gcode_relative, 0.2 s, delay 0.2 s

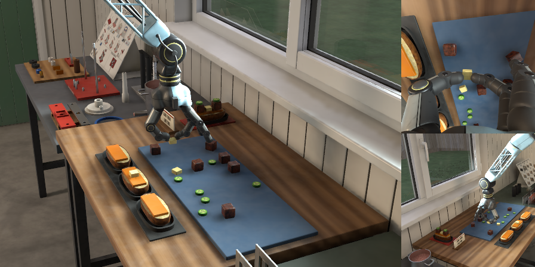R 808 100 78, 3 -1 -100, 97 -23 3, 13, tips 0 -21 158, 30 98 175, 0 15 160, -30 103 173. Base. Camera 126 -1288 800, 44 79 -42, 87 -49 0

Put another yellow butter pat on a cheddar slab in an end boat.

G91 G1 X-44.0 Y17.1 Z1.2 A-0.1 B0.0 C2.7 S0.0
M100 (ring) 0.0 -1.7 0.4
